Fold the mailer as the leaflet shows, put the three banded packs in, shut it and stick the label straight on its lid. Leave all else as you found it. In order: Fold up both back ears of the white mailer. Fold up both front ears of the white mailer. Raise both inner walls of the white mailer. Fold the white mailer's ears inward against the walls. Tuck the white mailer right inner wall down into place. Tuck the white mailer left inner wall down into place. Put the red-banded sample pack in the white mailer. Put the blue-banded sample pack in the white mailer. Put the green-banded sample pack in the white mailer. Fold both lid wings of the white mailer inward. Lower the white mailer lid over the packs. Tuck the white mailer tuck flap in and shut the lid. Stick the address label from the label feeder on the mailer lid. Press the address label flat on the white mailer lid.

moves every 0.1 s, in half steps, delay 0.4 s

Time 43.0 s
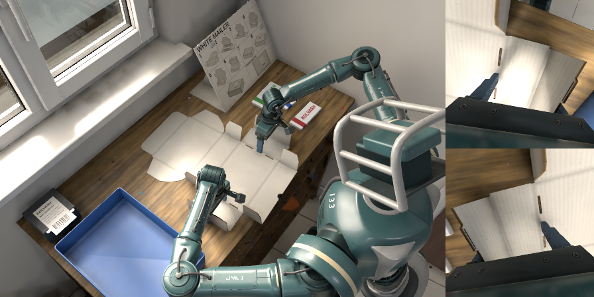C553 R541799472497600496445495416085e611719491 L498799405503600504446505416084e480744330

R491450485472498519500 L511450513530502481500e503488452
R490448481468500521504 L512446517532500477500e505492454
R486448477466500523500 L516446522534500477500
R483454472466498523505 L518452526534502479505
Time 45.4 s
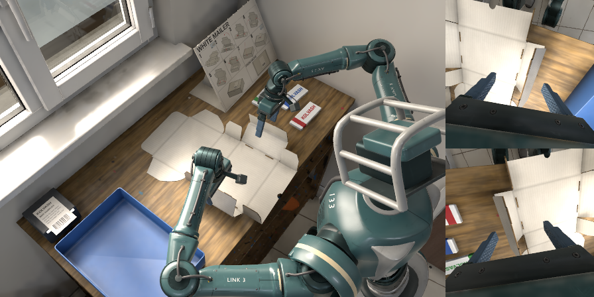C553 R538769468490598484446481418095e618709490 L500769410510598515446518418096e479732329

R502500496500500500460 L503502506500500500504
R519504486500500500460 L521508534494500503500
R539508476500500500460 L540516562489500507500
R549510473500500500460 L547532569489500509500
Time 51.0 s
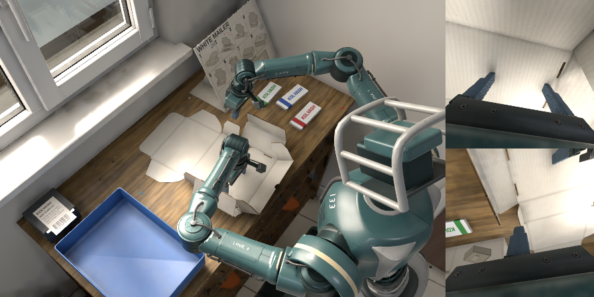C553 R509774482488599502446495416000e593711482 L513800430500600501446500416099e486741360

R509544495
R504518500
hold
hold
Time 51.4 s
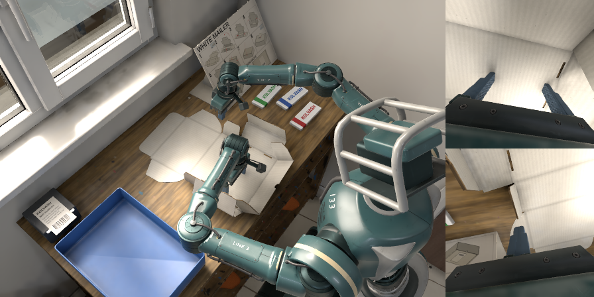C553 R500784488488599502446495416000e581721476 L513800430500600500446500416099e486741360

hold
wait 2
R498504502
hold
hold
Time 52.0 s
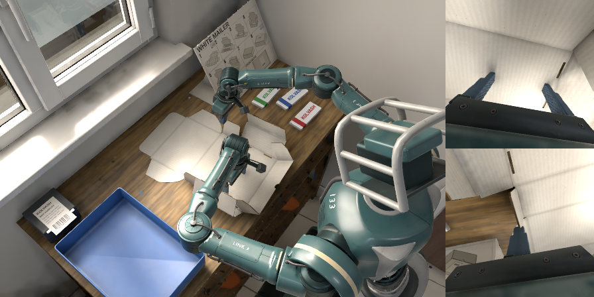C553 R501789488489599501446495416000e581724477 L513800430500600501446500416099e486741360

hold
R501502490500496498500
R506500480500494498500
R514490477500494502500e523472512
R524482478502498502500e534464517
R530480477504500504500
R533484475503500506500
R533486475505498509500
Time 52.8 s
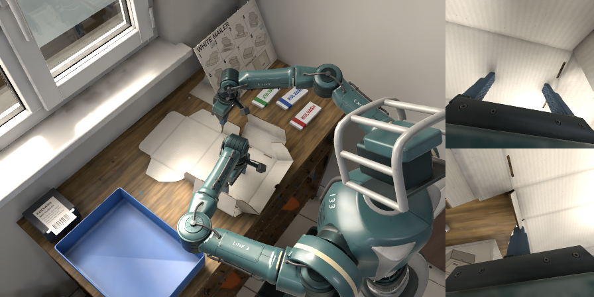C553 R501788486489599501448495415000e581723477 L513800430500600501446500416099e486741360

R535488473505498511500
R535494471505500511500
R535498471505500511500
R535504469505500509500
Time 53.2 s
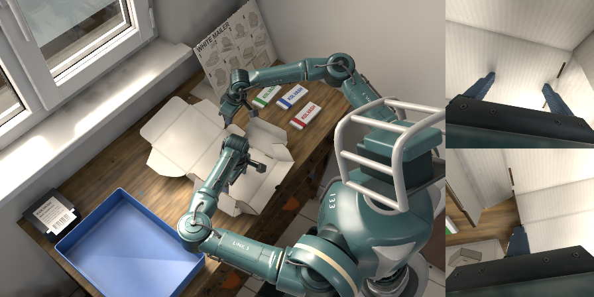C553 R507783482483598505448495415000e589716481 L513800430500600500445500416099e486741360

R537508472505498509500
R537514472503498506500
R537518474502500504500
R539524476500500502500
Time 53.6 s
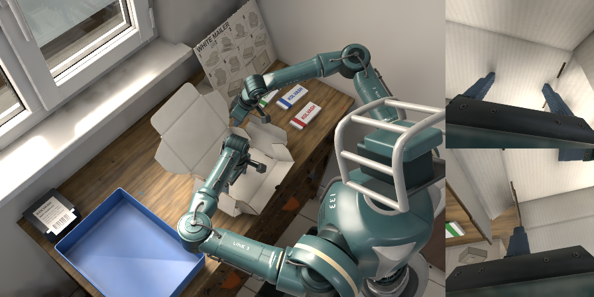C553 R513780477474596511449495414000e599711485 L513800430500600500445500416099e486741360

R534526479500500500500 L498524496496500502465
R521526488e508498501 L500514496496502502500
R508522497 L501498494496508502500
R502518502 L499464486496518502500
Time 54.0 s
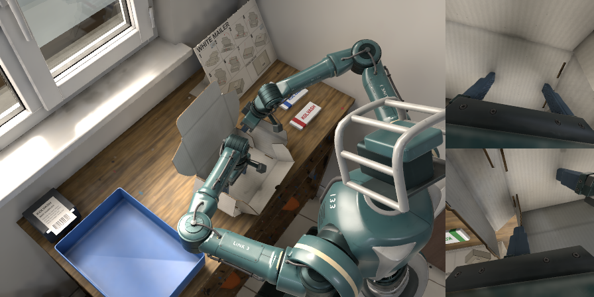C553 R521780471468594514449495414000e607708487 L513800430500600501445500416099e486741360

R500514502 L503426486498526502500e495454493
L504420484500534500500
L502438480498536500500
R500514502 L500454476498538500500
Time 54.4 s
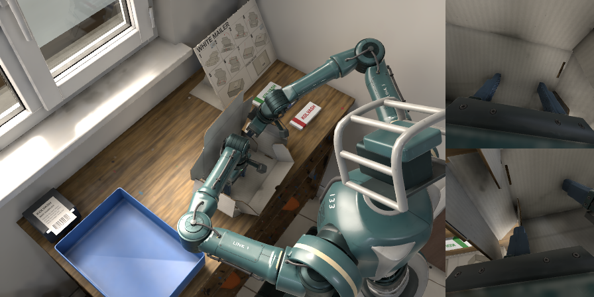C553 R525783469468594514450495414000e610708487 L513799430500600499442499418073e486741360

L502460476498538500500
L500464476500538500500
L500466476500538500500
L500466476498538500500
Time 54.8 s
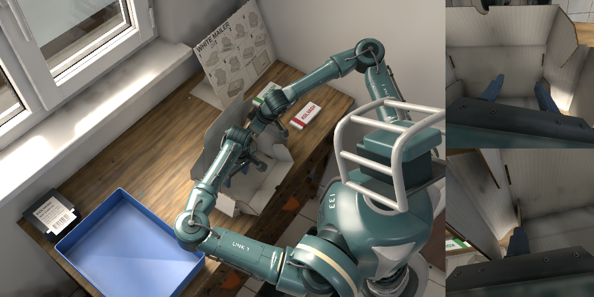C553 R525783469468594514450495414000e610708487 L514785427499600500427499432064e484733358

L503470474498538500500
L502476476498538500500
L505484474498538498500
L506492477500538498500
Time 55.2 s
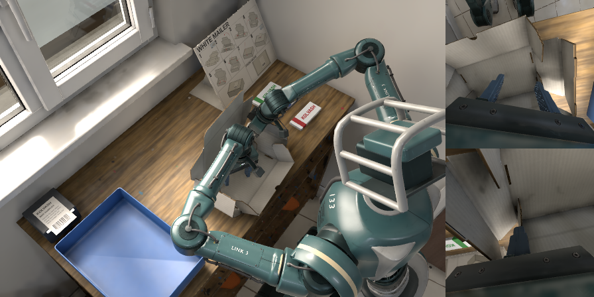C553 R525783469468594513450495414000e610708487 L514776421499600500409499458064e483730353

L508500477500538500500e496496481
L510506477500540500500
L510508477498538500500
L510510477498538500500
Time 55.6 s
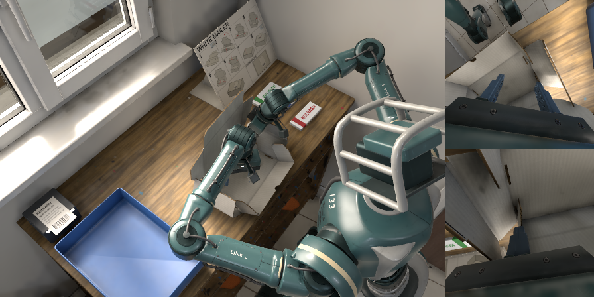C553 R525783469467594513450495414000e610708487 L515771415500600500401500485064e482728350

L510508477498538500500
L510508477500538500500
L510508477500538498500
L510508477500538498500
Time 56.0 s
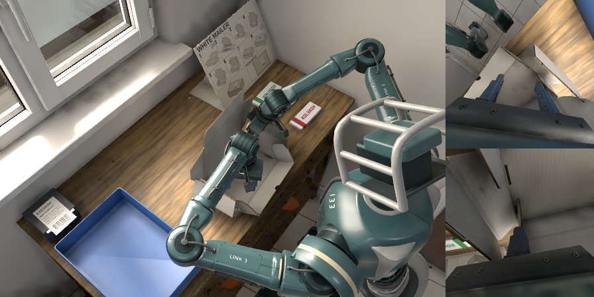C553 R525783469468594513450495414000e610708487 L517772410499600500401499513064e481728346

L510508479498536500500
L505506488498522500500
L500502496500508500500
hold
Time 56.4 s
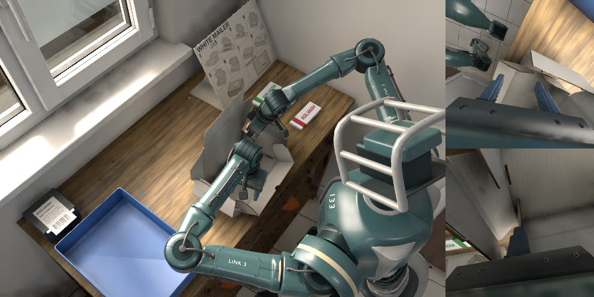C553 R525783469467594513450495414000e610708487 L520773405500600500408500540064e480730343

L500502502500500500500
L498506502
L492522499496502496500
L484538498495504491500
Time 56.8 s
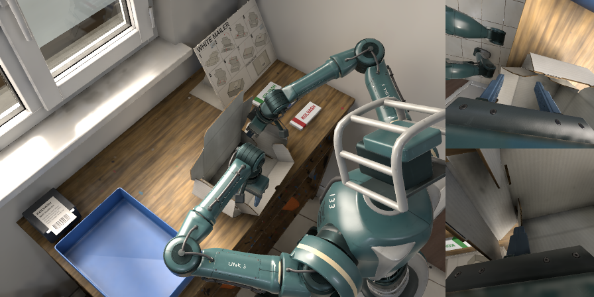C553 R525783469468594513450495414000e610708487 L521774403500600500415500552064e480731341

L475532506
L470516517
L467504525498500500500
L469502527
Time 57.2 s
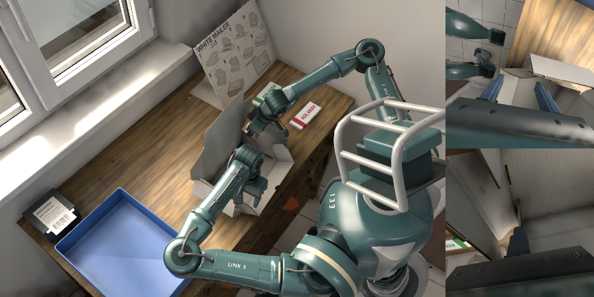C553 R525783469467594513450495414000e610708487 L520777402502600499415502553064e480732340

L469506527
L469512527e501498510
L469516527
L469522527
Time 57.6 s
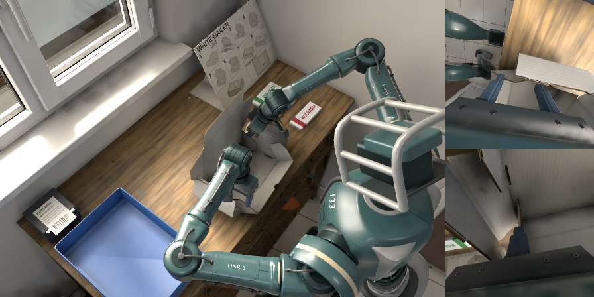C553 R525783469467594514450495414000e610708487 L514779406504600497416505554065e480735340

L470526523
L472530519502500502495
L481528512
L491522505502500502494
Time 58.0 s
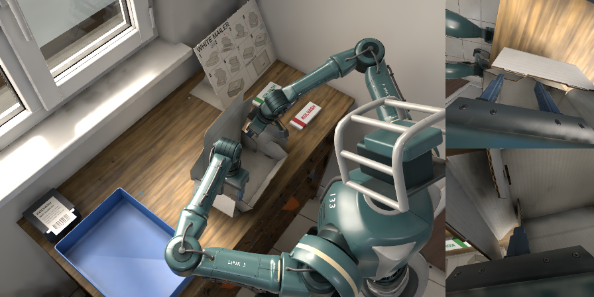C553 R525783469467594514450495414000e610707488 L508780411505600497416506554064e480734342

L498520502500500502500
hold
hold
hold
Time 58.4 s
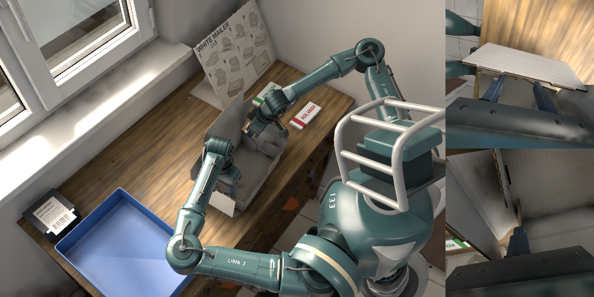C553 R525783469467594513450495414000e610707488 L503783415504600498416505554055e480736344

R518480498491502491500
R537444496481502484500
R540418504473500485500
R539420514469496487540
R545444531465496490540
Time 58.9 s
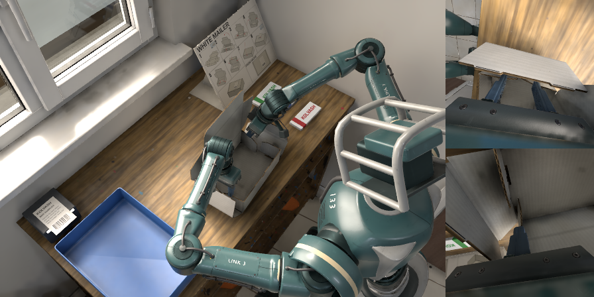C553 R525783469467594514450495414000e610707488 L503783415503600498416504554053e480736344

R550468541465496492540
R553496552468498497538
R551514553470498499500
R545532553474500501500e547540511
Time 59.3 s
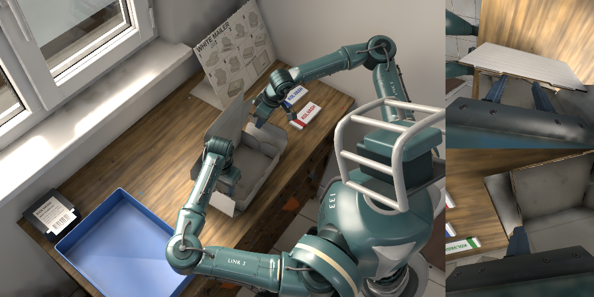C553 R533769470477597498449486415003e618706489 L503783415503600498416504554053e480736344

R536544546479500506500e537536508
R524556537483500508500e534536505
R514560523483500510500
R500562504483500510500
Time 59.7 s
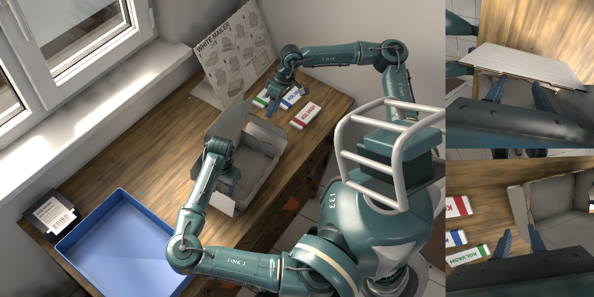C553 R543766479480595474450467420039e630713492 L503783415503600498416504554053e480736344

R487556485483500510500
R479534470483500510500
R472510461483500510500
R470498457485500511500
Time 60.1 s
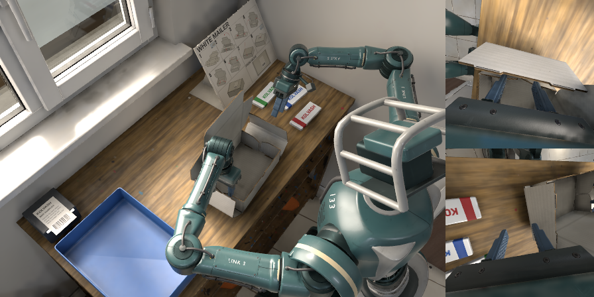C553 R549776487475589461452454425050e637721494 L503783415503600498416504554053e480736344

R470498455485500511500
R470498455483500510500
R468498455483498510500e488508501
R470496455487498509500
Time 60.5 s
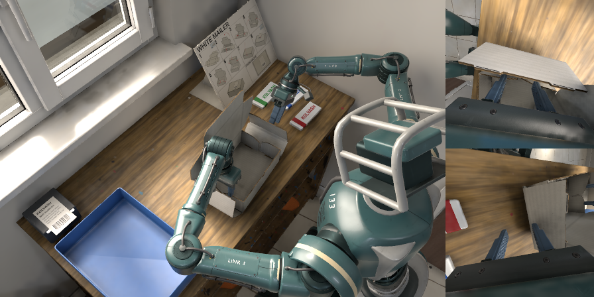C553 R545784482468581450456441432050e636727495 L503783415503600498416504554053e480736344

R470496457491500507500
R470498457494500503500
R474498461496500502500
R482500476
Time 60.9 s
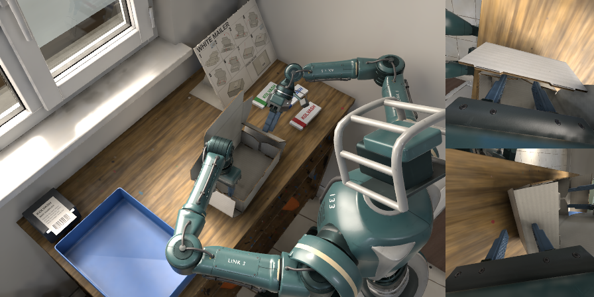C553 R540783472463572441461430440050e634730495 L503783415503600498416504554053e480736344

hold
hold
hold
R496506498515500495504
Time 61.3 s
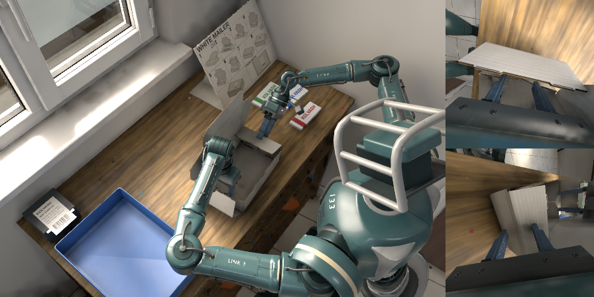C553 R534782463460567438464426443050e630730495 L503783415503600498416504554053e480736344

R492510495529502491507
R491512493537502490500e477450494
R490512495537504490496
R492514497537504492500
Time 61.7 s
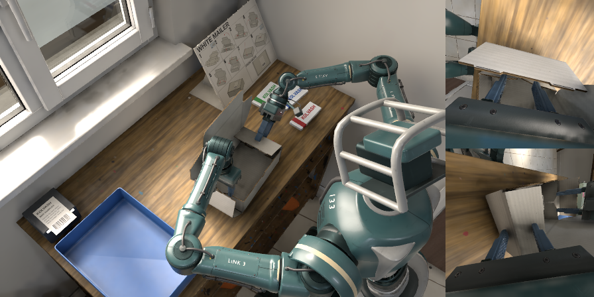C553 R533782462460567437464426443050e629730495 L503783415503600498416503554053e480736344

R494516501537506494490
R495518506537506494500
R493518505537506494490
R495518508539506494494
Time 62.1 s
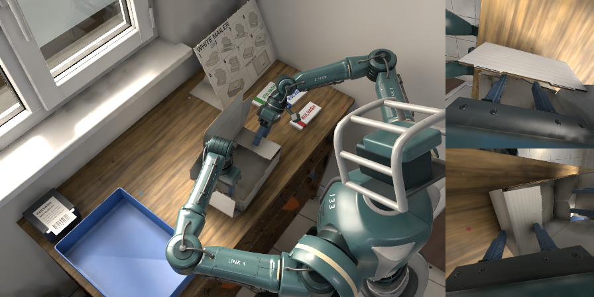C553 R532784461464582455459443429056e625722494 L503783415503600498416503554053e480736344

R495516508537506496490
R495518512536508500491
R495518514536508506483e471486489
R494516516535508510500e478506498
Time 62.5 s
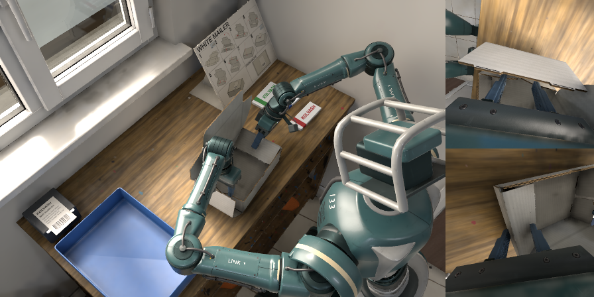C553 R531787462467592481454466418038e619713491 L503783415503600498416503554053e480736344

R496516518535510514490e480518502
R494522520530508519490e485524505
R494526521524504522490
R494526516515502516500 L502518498
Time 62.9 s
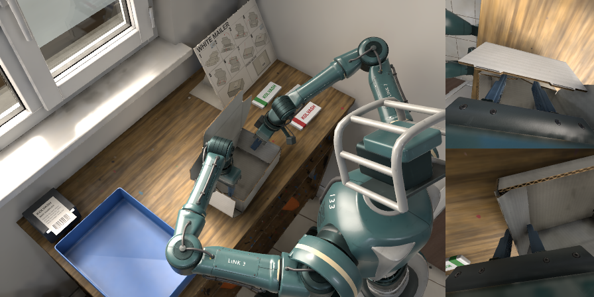C553 R531790463466594507450489414027e612706488 L503783415503600498416503554053e480736344

R495526512
R497522508502502500495
hold
hold
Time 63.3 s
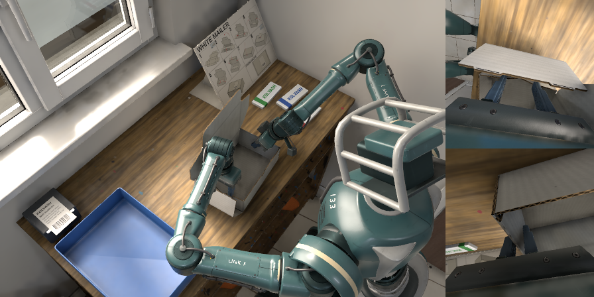C553 R530791466455585527447499415014e611709488 L503783415503600499416503554054e480736344

R497524506
R497530506
R497536506
R499540506e487530505
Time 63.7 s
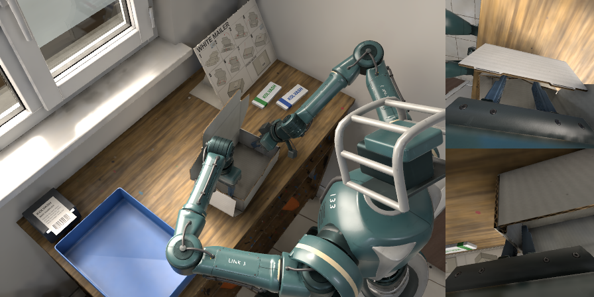C553 R530792466451582529448499415010e611711489 L503783415503600499416503554054e480736344

R499542506e489538507
R501542506499504494503e491538507
R501544506499504494497
R501548506
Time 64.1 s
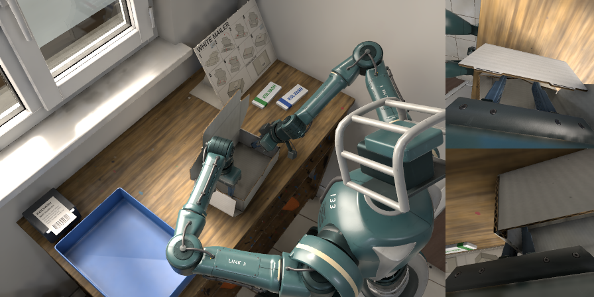C553 R530793466451582530447499415010e611712489 L503783415503600499416503554054e480736344

R501540508502504498496
R499538508
hold
hold
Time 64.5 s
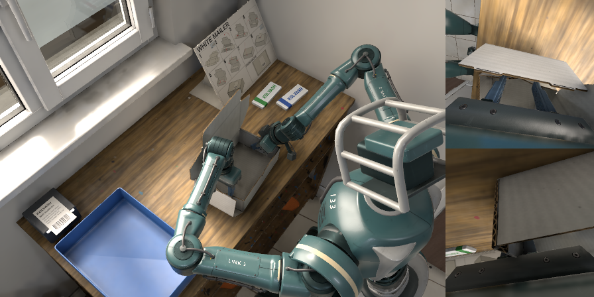C553 R530796466452583529447499415012e611716491 L503783415503600499416503554054e480736344

R498504502500500500500 L498504504500500500500
hold
R496504504502500502497 L498504502
hold
